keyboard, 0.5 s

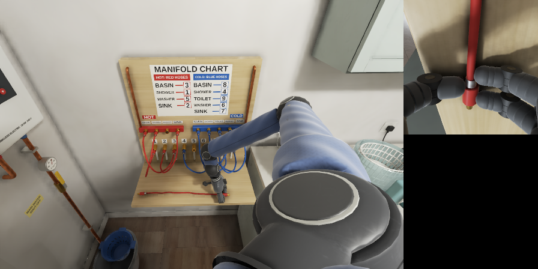R 128 973 679, 29 96 5, 8 -7 99, 10, tips 0 -17 157, 15 13 158, -15 17 159. Base. Head -48 37. Camera 978, 0 60 80, 100 0 0

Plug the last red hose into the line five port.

> r25 s2 q1 x10 thumb 0 -3 2 index 0 2 1 middle 0 2 2
